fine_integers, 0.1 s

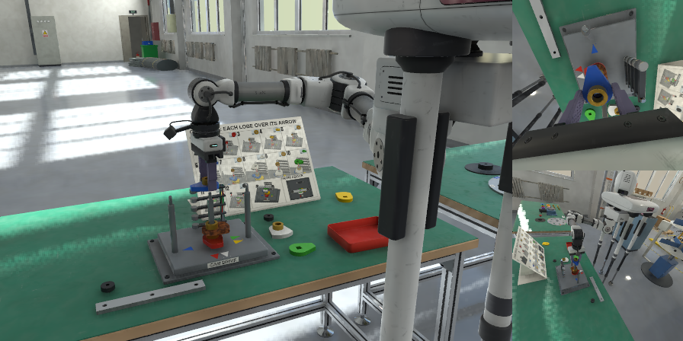R 682 190 1022, -1 1 -100, 99 -15 -1, 51. Base. Camera -263 643 1383, 81 -51 -30, -54 -84 -2
68205,18981,102204,-23716,-20475,9,5089,0,0,0

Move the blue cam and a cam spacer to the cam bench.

68694,22636,105804,-23805,-20371,8,3517,-16,-12,-2
